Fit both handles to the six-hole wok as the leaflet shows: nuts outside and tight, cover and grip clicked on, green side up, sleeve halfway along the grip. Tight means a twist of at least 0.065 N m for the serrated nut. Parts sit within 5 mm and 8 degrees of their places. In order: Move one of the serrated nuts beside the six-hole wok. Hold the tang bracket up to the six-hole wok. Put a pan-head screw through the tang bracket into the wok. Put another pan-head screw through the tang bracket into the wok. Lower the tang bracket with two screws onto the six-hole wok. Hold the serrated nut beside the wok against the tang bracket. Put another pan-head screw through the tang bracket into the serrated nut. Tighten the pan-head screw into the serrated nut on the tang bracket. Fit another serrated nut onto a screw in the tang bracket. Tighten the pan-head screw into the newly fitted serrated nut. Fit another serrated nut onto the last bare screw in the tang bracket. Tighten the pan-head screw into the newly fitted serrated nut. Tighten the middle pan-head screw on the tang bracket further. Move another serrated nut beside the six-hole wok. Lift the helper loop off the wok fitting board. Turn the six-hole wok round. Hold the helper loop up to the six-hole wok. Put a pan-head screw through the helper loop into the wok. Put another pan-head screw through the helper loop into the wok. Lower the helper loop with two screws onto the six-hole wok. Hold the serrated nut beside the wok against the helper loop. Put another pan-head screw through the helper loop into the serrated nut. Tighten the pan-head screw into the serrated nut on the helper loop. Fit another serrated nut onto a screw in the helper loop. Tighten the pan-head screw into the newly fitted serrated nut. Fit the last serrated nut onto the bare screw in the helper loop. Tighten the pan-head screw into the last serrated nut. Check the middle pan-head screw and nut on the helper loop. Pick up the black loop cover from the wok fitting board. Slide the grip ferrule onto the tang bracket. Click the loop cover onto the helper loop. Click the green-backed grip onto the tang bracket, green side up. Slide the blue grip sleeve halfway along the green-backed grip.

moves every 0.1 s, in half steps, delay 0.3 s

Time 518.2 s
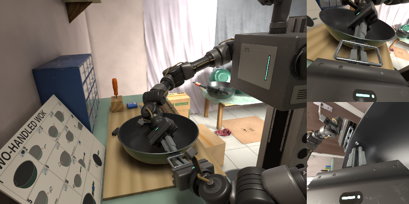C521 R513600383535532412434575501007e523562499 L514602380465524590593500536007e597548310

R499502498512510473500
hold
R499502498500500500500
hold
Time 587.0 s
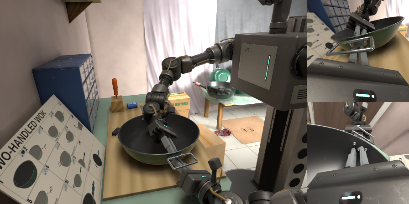C521 R513600383535532412448428454012e520550498 L513602380448498585575547547007e602562312

R504504494489492525500
hold
R501500497
hold
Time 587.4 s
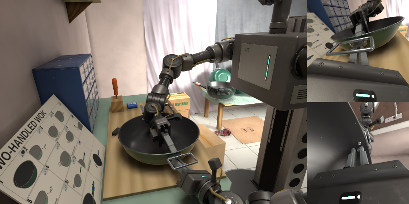C521 R513600383534532412502406466012e520546495 L513602380448498585575547547007e602562312

R501500497499500498488
hold
R500500500500500500500
hold
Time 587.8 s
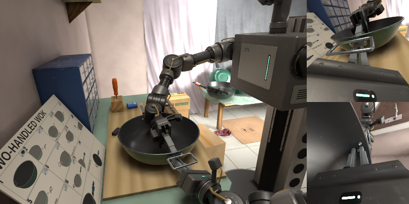C521 R513600382534532412502406467012e521547494 L513602380448498585575547547007e602562312

hold
hold
R500504500510508478500
R500504500525520440500
R499504503537530413500
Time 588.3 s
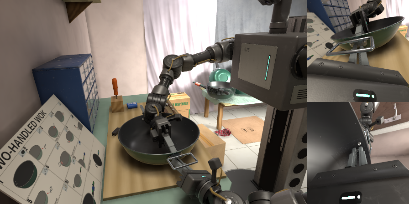C521 R513600382534531411502406467007e521547494 L513602380448498585575547547007e602562312

R498504501542536401500
R498506501545538398500
R499506503543538398500
R499506503543536398500
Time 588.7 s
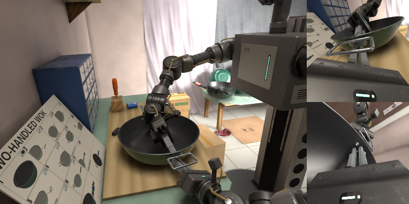C521 R514599382535531412476412459007e521549496 L513602380448498585575547547007e602562312

R502506504543536398500
R502506504545536398500
R502504504543536398500
R503502501542536397500
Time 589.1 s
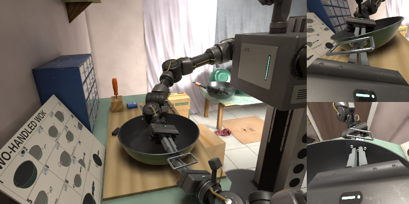C521 R513599382534532412414473457007e521553498 L513602380448498585575547547007e602562312

R503500501542536399500
R501500502542536399500
R500500500542536399500
R500500500542538399500
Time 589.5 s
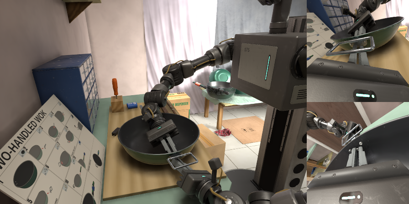C521 R513600382535532412414548483008e522558498 L513602380448498585575547547007e602562312

R498500501541536402500
R498500501534530420500
R501500497518516458500
R501500497506504489500
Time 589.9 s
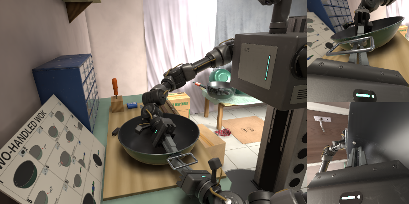C521 R514600382536532412459590515007e524563497 L513602380448498585575547547007e602562312

hold
hold
R500500500500500500500 L500500500
hold
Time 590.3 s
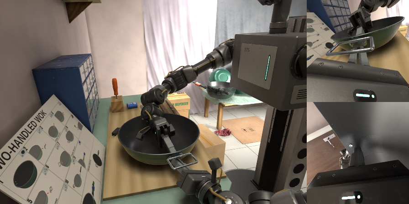C521 R513600383535531412506593535000e525566496 L513602379448498585575547547007e602562312

hold
hold
hold
R500500500500500500512 L500500500500500500510
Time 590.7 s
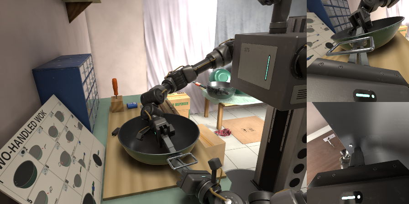C521 R513600383536531412506593536000e525566496 L513602379448498585575547547007e602562312

L500500500500500500506
hold
hold
hold
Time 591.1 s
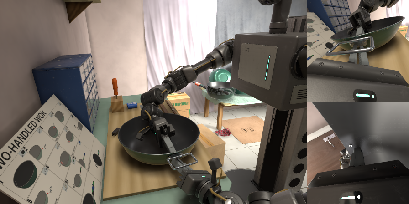C521 R513600383536531412506593535000e525566496 L513602379448498585575547547007e602562312

hold
R496496511 L506500493502502495500
R492492521496498506500 L511502486506504489500
R491492519486488535500 L510502484510508480500
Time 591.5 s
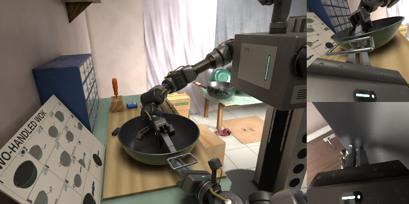C521 R513600383536531412506593535012e525566496 L513602379448498585575547547013e602562312

R496496511473476565500 L508502488513512472500
R500498500465470582500 L505500491514512467500
R500500500463468587500 L506500493514512467500
R500500500463470587500 L507500492512512468500
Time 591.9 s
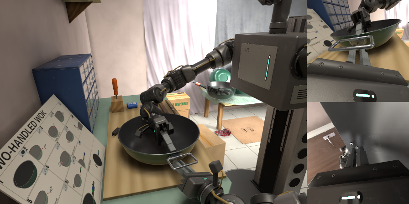C521 R512599386535531412496595532012e524565499 L514602377450499587579539546013e603562311

R501500502463470587500 L510500489510512469500
R501500502463470586500 L516500477508510474500
R500500500463468587500 L525500464506508480500
R500500500463468587500 L543500445503504488500
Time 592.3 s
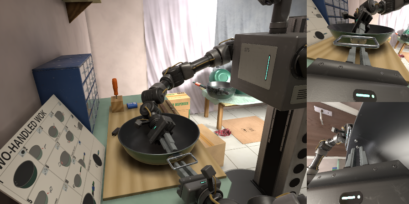C521 R512599386535532412438578503012e522561501 L516602376458501591590516541013e602561312

R501492502465470582500 L563498436
R496456515478482552500 L584494448
R489418529 L592486471502500499507
R482404548 L573468497500500485500
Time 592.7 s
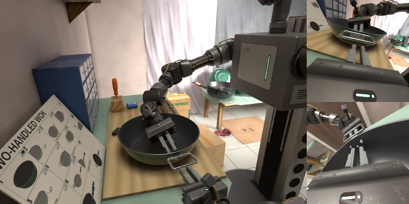C521 R512599386535531412407524471012e521556502 L521602368463503593593500537013e605559310

R481416559 L547454516499500470500
R474436578499500498500 L529446524498500461500
R471452595497502499500 L525450526499500459500
R471464608 L524454528497500460500
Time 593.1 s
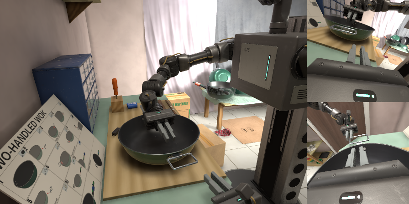C521 R510586391535532412407499463012e517547509 L537600361463504593593496537013e620552304

R473470609499502498500 L520458533498498461500
R470474611499502498500 L515464537497496460500
R469476609499502498500 L509468544497494460500
R470476611498502501500 L506472552496494462500
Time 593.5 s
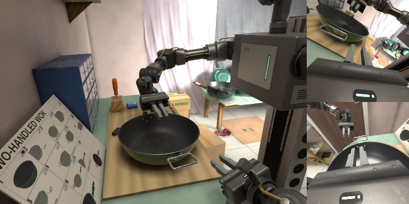C521 R505575409534531411407499464012e515540528 L542590366465516592588472538020e628542302

R472476610498504501500 L503476558496494462500
R472474610 L499480564496492462500
R471474608499502498500 L496482568496490462500
R470476611499502498500 L495486571495490460500e451488503
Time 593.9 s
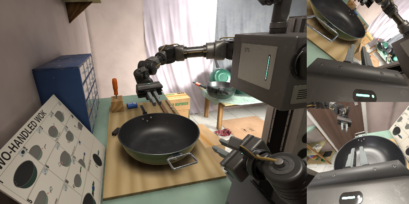C521 R499570432532530410406499466012e518536547 L545583375468528590575450542020e630538301

R470476611499502498500 L494488569495488460500e445488506
R469474609499502498500 L494488567496486462500e439486506
R469476609500502500500 L495490566496486462500
R471474608498504501500 L494488564495486465500
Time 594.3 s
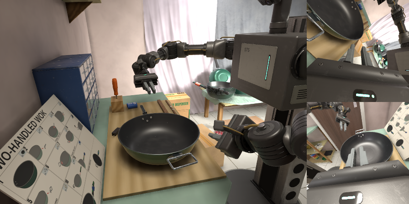C521 R494565454530529409405499469012e524533564 L545579388471539587556433549020e623536302

R472476606 L493490565495484465500
R478480585499502498500 L491492566495484465500
R483486559 L488496565492482464500
R489494529 L487498563492482464500
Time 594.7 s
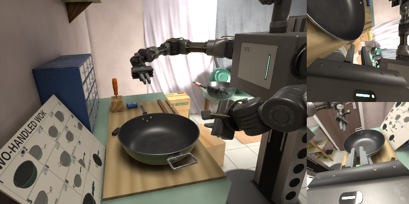C521 R489560474528528408404499471012e531529576 L544578400474548584535424555020e610534304

R495498509 L485498562493480466500e411468541
L484502565493480466500e409464551
L483504563491478467500
L480506562492478468500
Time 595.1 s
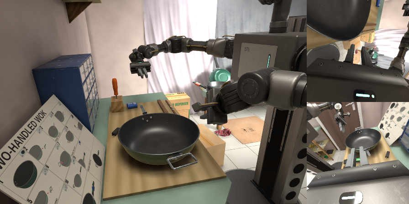C521 R485557490527527408404500472012e534526581 L542576415478560577505422562020e593530310

L478508561490478469500
L477510559490476469500
L476512562490476469500
L476512562491474471500
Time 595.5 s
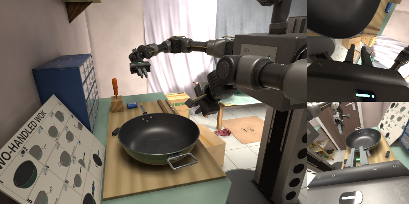C521 R485557490527528408404500472012e534527581 L538577428483569571477427565020e575524322

L475512560489474472500
L477510559489474472500
L476510562489474472500
L476510562488472475500e453476594
